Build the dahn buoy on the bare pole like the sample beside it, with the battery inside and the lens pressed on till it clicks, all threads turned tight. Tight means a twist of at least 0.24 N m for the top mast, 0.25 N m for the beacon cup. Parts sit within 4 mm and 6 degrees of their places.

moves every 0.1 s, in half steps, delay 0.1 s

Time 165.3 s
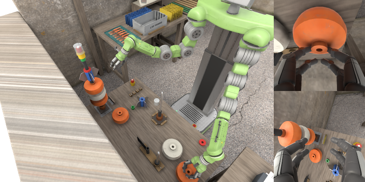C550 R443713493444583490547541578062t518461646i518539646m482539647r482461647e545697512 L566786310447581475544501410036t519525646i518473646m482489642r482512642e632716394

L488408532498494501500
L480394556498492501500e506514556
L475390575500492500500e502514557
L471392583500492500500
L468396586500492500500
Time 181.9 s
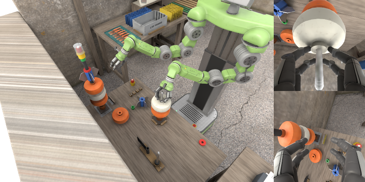C550 R443713493445583490547541578062t518461646i518539646m482539647r482461647e544698512 L529733421462582456575499434050t519533647i518466647m482479644r482521644e626707445

L544464545501498502500i500499500m500491502
Re497498499 L564458553501492504500i500503500m500495501r500505501e535506513
Re496498500 L579462541503486503500i500504500e536518510
L590466497507478506500
L596470448510470509500m500499500
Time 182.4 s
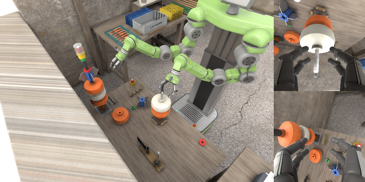C550 R443713494445583490547541578062t518461646i518539646m482539647r482461647e544698512 L544724431463581455579502439055t519535647i518464647m482466647r482534647e637709447

L590474414510464511500r500501500
L577472397509462512500
L568472390509460512500
L565472387509458512500
L562470385509458512500
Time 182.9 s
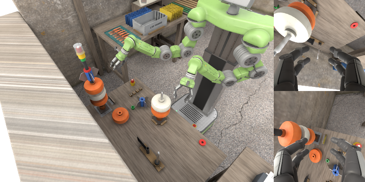C550 R443713493444583490547541578062t518461646i518539646m482539647r482461647e544698512 L565717406469582451594517469054t519535647i518465647m482466647r482535647e649707443

L560468384507458514500
L560470384506458515500
L562470384506458515500
L562468385506458515500
L560466386506458515500
